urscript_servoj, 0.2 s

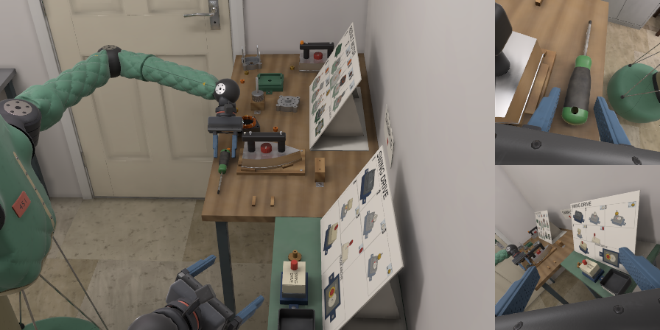R joints 29 56 13 110 -74 70 -8, 709 -486 318, 61 76 -22, 71 -65 -27, 110. L joints 70 72 -72 110 -56 69 -68, 672 332 25, -8 -70 -71, -99 11 0, 48. Torso joints 505. Base. Camera 757 -1247 1151, -1 80 -60, 100 -3 -5
servoj([0.5102, 0.9810, 0.2258, 1.9181, -1.2887, 1.2272, -0.1425]) # right
rq_move(0) # right
servoj([1.2132, 1.2613, -1.2576, 1.9192, -0.9700, 1.2115, -1.1784]) # left
rq_move(144) # left
set_torso([0.505])
set_base([0.000, 0.000, 0.0000])

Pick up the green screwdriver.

servoj([1.2055, 1.2558, -1.2613, 1.9266, -0.9792, 1.1965, -1.1734]) # left
set_base([0.000, 0.000, 0.0004])
